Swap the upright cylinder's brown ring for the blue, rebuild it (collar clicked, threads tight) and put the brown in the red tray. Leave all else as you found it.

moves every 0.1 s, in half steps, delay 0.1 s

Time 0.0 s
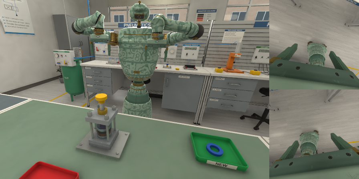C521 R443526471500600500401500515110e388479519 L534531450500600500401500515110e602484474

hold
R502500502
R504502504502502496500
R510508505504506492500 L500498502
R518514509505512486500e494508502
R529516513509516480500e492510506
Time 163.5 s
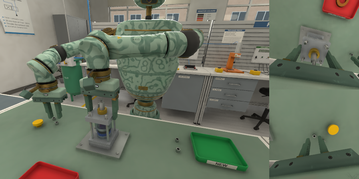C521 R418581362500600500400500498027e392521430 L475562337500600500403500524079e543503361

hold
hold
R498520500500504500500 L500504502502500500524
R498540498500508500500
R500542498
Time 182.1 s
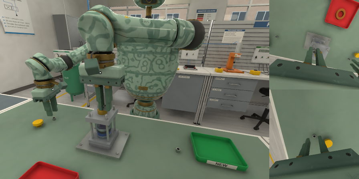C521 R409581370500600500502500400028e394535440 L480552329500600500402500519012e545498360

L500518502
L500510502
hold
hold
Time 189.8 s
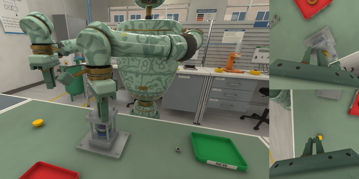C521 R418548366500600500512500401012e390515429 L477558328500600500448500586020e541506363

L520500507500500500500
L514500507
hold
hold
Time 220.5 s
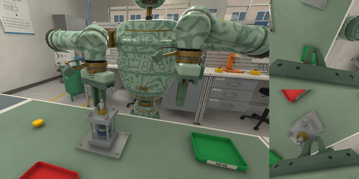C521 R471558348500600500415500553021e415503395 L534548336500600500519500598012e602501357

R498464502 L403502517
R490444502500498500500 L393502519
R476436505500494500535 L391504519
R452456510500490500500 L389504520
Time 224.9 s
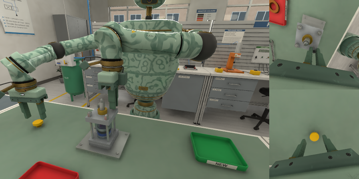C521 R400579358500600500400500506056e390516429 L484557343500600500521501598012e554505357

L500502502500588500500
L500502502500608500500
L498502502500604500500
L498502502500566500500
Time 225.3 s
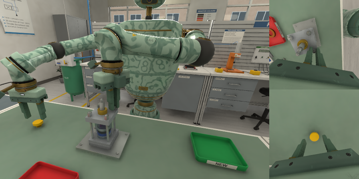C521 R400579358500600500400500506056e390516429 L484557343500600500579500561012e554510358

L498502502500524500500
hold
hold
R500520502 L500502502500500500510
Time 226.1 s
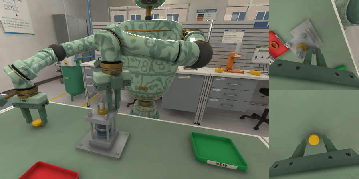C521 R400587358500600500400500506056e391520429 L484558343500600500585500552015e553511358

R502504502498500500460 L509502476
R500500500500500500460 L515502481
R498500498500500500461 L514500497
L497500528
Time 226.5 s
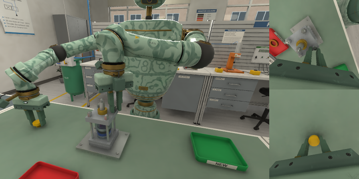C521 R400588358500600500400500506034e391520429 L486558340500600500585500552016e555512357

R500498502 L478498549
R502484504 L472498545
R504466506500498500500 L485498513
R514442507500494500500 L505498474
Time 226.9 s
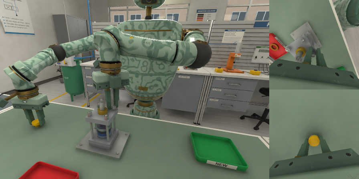C521 R400584358500600500400500506034e391519430 L482558346500600499585500552015e552511358

R524426509500488500500 L522500453
R535416514502482500500 L530500460
R543414516502476498500 L518500493e518508495
R545414520502474498500 L497500528e502508502
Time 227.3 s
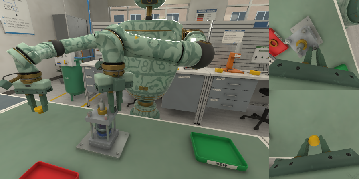C521 R407567361500600499400500493034e388512432 L486558340500600500585500552015e555512358

R547414522502476500500 L478498549
R545420522500478500500 L472498545
R539428520500480500500 L485496513
R529448513502484500500 L505498474
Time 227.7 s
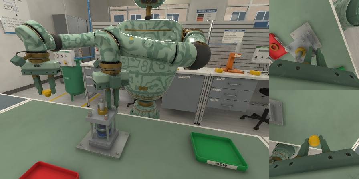C521 R416550366500600499403499476034e387504432 L482558346500600499585500552015e552512359

R518470505502482498500 L522500453
R508486502502450498500 L528500463
R502496498500412500500 L518500493
R500500500500394500500 L495500530
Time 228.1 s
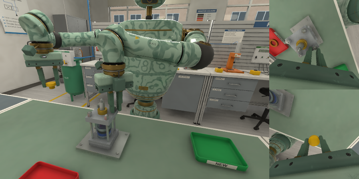C521 R418546366500600500419500442034e388504431 L486558340500600500585500552015e555512358

R500498504500390500500 L478498549
R500498504500390500500 L472498545
R502498504500390500500 L485498511
R504498502500390500500e506528494 L505498474
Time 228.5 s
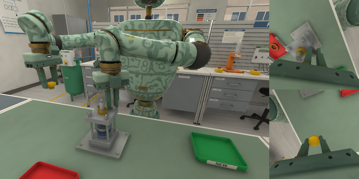C521 R418546366500600500488500401034e388508430 L482558346500600499585500552015e552512359

R502500498500396500500 L522500453
R500500498500436500500 L530500458
R500500498500478500500 L518500493
L495498530
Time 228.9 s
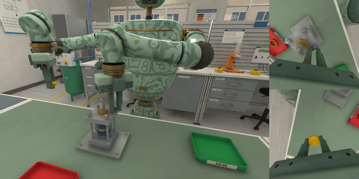C521 R418546366500600500537500407034e389512430 L486558340500600500585500552015e555512358

L478498549
L472498545
L485496511
L505498474
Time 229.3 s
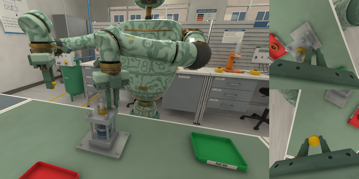C521 R418546367500600500536500407034e389512430 L482558346500600499585500552015e552512359

L522500455
L528500461
L516500493
L495500526
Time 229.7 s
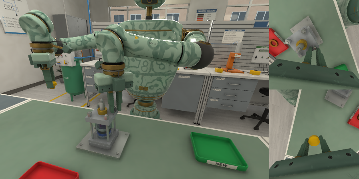C521 R418546366500600500536500407034e389512430 L486558340500600500585500552015e555512358

L480498545
L478498539
L487498513
L503498478
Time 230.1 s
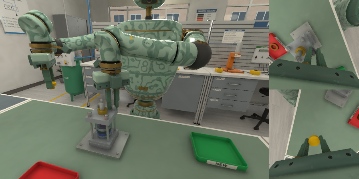C521 R418546366500600500536500407034e389512430 L482558346500600500585500552015e552512358

L516500461
L526500463
L531500472
L519502489
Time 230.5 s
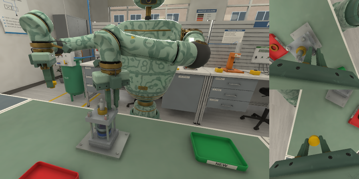C521 R417546367501600499536499407034e389512430 L484558344499600502585500552016e554512358

R506500496 L499500518496502498500
L489500523
L487500511
L501498484
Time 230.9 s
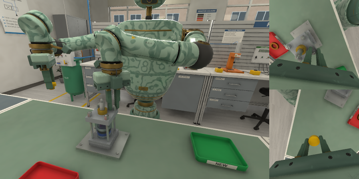C521 R418546366500600500536500407034e389512429 L482558345500600500585500552016e553512358

L514498465
L521500473
L516500495
L501500522e504508500
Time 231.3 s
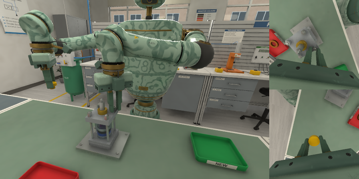C521 R418547366500600500536500407034e389512430 L485558341500600500586500552016e555512358

L490500539500500500505
L486500535
L491496510
R500498500500498500500 L500498492
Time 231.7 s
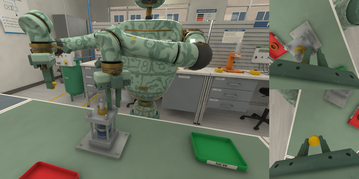C521 R418546366500600500536500407034e389512430 L483558346500600500586500552021e553512358

R500500500 L507500482
L509500488
L504498498
hold
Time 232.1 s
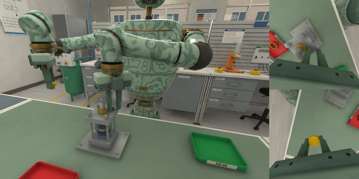C521 R418546366500600500537500407034e389512430 L484558343500600500586500552021e554512358

L500498500500500500479
hold
hold
hold
hold
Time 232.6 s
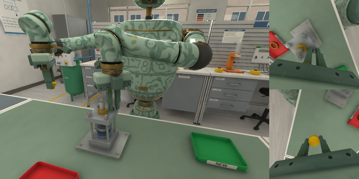C521 R418546366500600500537500407034e389512430 L484558343500600500586500552013e554512358

hold
L502498502500546500500
L502498502498592500500
L500498502498610500500
L500498502500612498500
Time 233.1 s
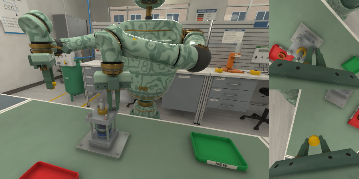C521 R418546366500600500537500407034e389512430 L484558343500600500600500501012e553516359

L500498502500614498500
L500498500500614500500e491532514
L500498502500614502500
L500498502500604502500
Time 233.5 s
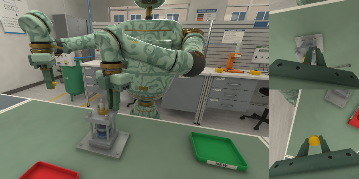C521 R418546366500600500537500407034e389512430 L484558343500600500567500426013e551522362

L500500500500566500500
hold
L500500502
hold
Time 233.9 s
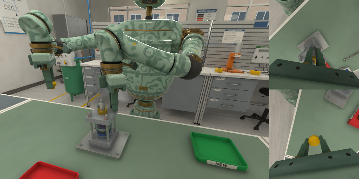C521 R418546366500600500537500407034e389512430 L484558343500600500544500410012e550523362

L500500502498510500500
L500500502498548500500e502502500
L500500502500582500500
L500500502500564500500
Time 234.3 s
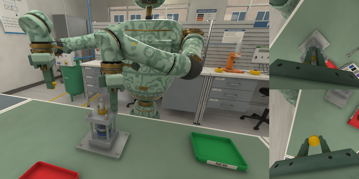C521 R418546366500600500537500407034e389512430 L484558343500600500514500401014e550524363

L500500502500526500500
hold
hold
L500498502500500500510
L500498502500500500507
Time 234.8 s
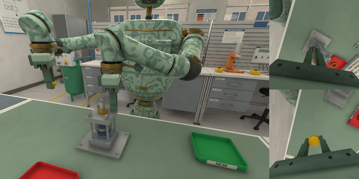C521 R418546366500600500537500407034e389512430 L484558343500600499503499400014e550524363

hold
hold
L502490500
L502480500
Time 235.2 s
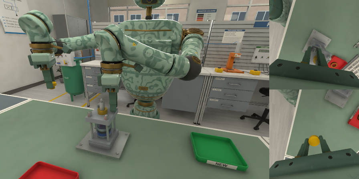C521 R418546366500600500537500407034e389512430 L484558343500600500503500400021e550524363

L500478500
L500482502500494500500e505472488
L500488502500454500500e511462483
L502496500500412500500
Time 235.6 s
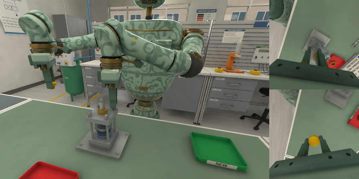C521 R418546366500600500537500407034e389512430 L484554343500600499509499400021e551518360

L502498500500394500500
L500498502500390502500
L500500502500388502500
L502500500500390500500e506480496
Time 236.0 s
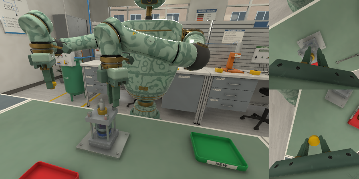C521 R418546366500600500537500407034e389512430 L484554343500600499577499436021e553511358

L502498500500390500500
L500498502500390502500
L500498502500390502500
L502500502500390500500
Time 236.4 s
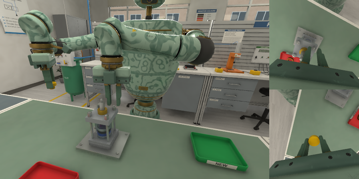C521 R418546366500600500537500407034e389512430 L484554343500600499599500514021e554506357

L502500500500388500500
L500498500500388500500e500478498
L500498502500390500500
R504498500 L500498502500398500519
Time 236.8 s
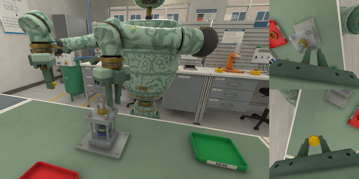C521 R418546366500600500537500407034e389512430 L484554343500600500556500583021e554500356

R518496493 L502484502500434502500
R535494484 L500470502502474506500
R561490471500500502500 L500474504503488514500
R584488460 L498488506505484522500
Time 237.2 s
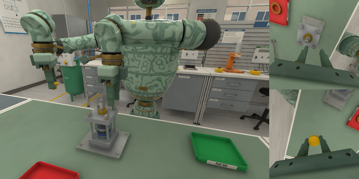C521 R423546364500600500537500407034e392511423 L484550343497600500518500598040e557496356

R594484453 L496498508505480528500
R596484453 L496500508503478530500
R596486453e558492427 L494500508502478532500
R596486453e565494429 L494498506500478532500
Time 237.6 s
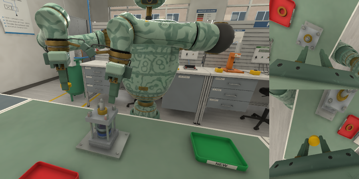C521 R444543354499600501537501407034e403508407 L483549345477597500502500600040e568501354

R596486455e569492433 L496498506499478530500
R596486455 L496500506499478530500
R588486458 L496498506498478532500
R578488462 L496498506496478532500
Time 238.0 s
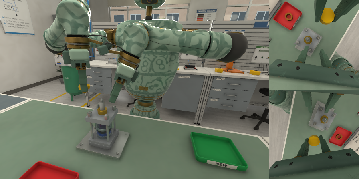C521 R464540344500600501537501407034e419505393 L482549346456589493485500599040e579507353

R559490473 L496498504493478530500
R535494484 L496498504493478530500
R514498493 L496498504491478530500
R504498498 L498496504489478529500
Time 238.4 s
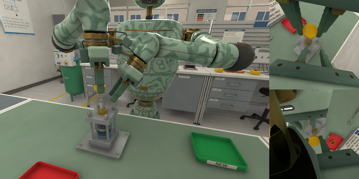C521 R475539339500600501537501407034e427503389 L481549346439576480469500595040e587516355

L500496502489478529500
L498496502487478529500
L500496500485478529500
L500494500485478529500
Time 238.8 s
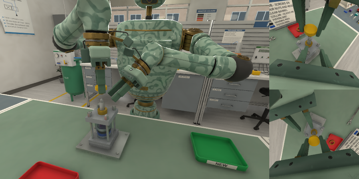C521 R476539339500600500537500407034e427503389 L481548347429560462453500588040e591527360

L502494500483476527500
L502494502481476527500
L502494502481476525500
L504494502479476525500
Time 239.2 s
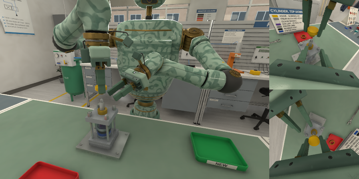C521 R476539339500600500537500407034e427503389 L481548347427540444439500579040e590542367

L504492502479478525500
L506494502479478523500
L506502500479478519500
L504510502483482515500e489534531
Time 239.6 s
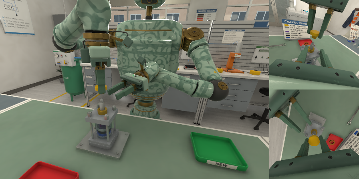C521 R476539339500600500537500407034e427503389 L482547347433518428427500568040e588554377

L502518502489490511500
L502522502494496504500
L502516502
hold
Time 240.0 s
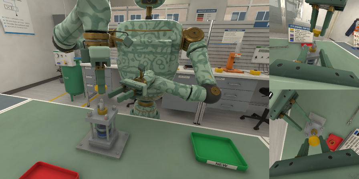C521 R476539339500600500537500407034e427503389 L483551347437509423422500563040e588557380

L500500500
hold
hold
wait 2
R500514502 L487504487
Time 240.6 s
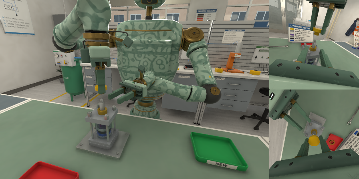C521 R476539339500600500537500407034e427503389 L483551347437509423422500563040e588557380

R498528502498502500500 L477508471
R498530500 L468506462e473486483
R500520500500500500500 L466502460e469484480
R502508502 L470500465e471486483
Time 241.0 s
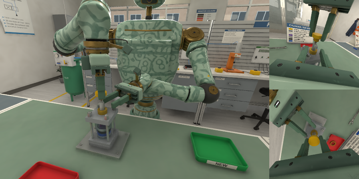C521 R475544339500600500536500407034e426508389 L477553339438509422422500563040e582554377

L477500473e477490489
L487498487e488492495
R500500500 L496498498e496498498
hold
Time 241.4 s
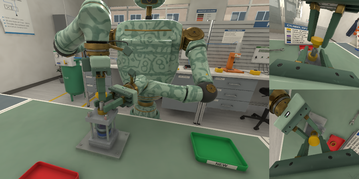C521 R475545339500600500537500407034e427508389 L473553335437509423422500563040e579553375

L502500500500500500460
hold
R500498502
hold
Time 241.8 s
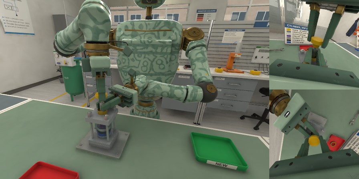C521 R475545339500600500537500407034e427508389 L474553335437509423422500563015e579553375

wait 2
R500504502
R500510500500508500500
R500508500500546500500e498498500
R500504502500588500500e494480500
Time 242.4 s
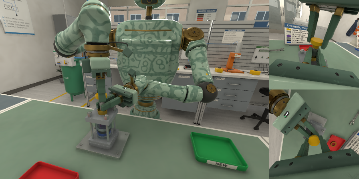C521 R475546339500600500530500405034e426508389 L473553335437509423422500563015e579553375

R500504500500608500500
R500504500500604500500
R500504500500566500500
R500504500500526500500
